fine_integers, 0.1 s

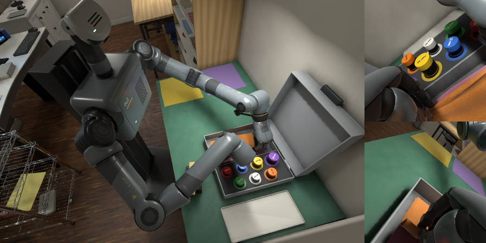R 490 -65 812, 0 -1 -100, -41 91 -1, 0, tips 17 47 120, 25 59 125, 6 56 123, -14 43 56. L 638 0 811, 0 0 -100, -42 91 0, 0, tips 18 -47 121, 25 -60 125, 6 -51 122, -14 -43 56. Base. Camera 476 -449 1599, -22 55 -80, 97 19 -13
48957,-6532,81181,6505,-30679,151,0,1745,4663,12037,2455,5880,12498,560,5560,12345,-1353,4258,5642,63789,-10,81087,-6777,30646,31,0,1832,-4687,12061,2470,-6049,12534,560,-5086,12157,-1355,-4262,5611,0,0,0

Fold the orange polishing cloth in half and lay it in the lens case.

48933,-6541,81198,6505,-30679,152,0,1745,3963,12237,2455,5680,12398,560,5659,12345,-1353,3958,6342,63823,17,81075,-6780,30639,35,0,1732,-3987,12261,2470,-5649,12434,560,-5686,12357,-1354,-4062,6411,0,0,0
